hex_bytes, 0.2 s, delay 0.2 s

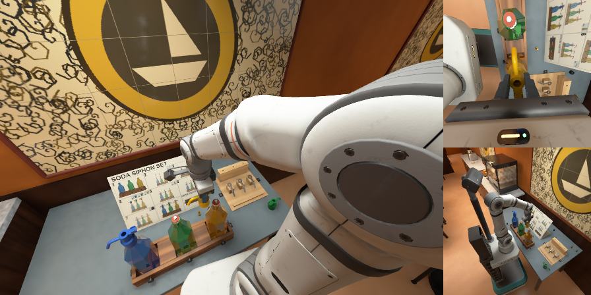R -66 500 327, 0 100 1, -41 -1 91, 27. Base. Camera 1578, 0 65 76, 100 0 0

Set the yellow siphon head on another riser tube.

7007D5812800800800D6B800800800
